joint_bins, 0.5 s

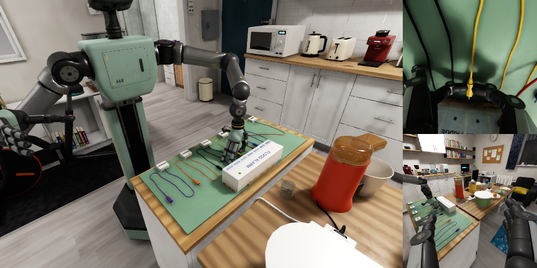R joints -13 47 56 124 -70 24 153, 467 -364 380, 71 69 -15, 71 -70 8, 126, tips 0 -75 145, 23 74 147, 0 74 147, -23 74 147. L joints 77 48 -92 89 -69 -11 39, 576 281 17, 13 -6 -99, 0 100 -6, 5, tips 0 12 128, 23 -88 140, 0 -10 130, -23 -86 142. Torso joints 684. Base. Camera 1065 -334 624, -66 53 -53, 64 77 -4

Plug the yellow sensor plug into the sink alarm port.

128 128 128 128 128 128 128 255 128 128 128 128 128 128 128 128 128 128 128 128 134 163 151 124 128 190 95 0 128 128 128 128 128 128 128 128 128 128 128 128 128 128 128 128
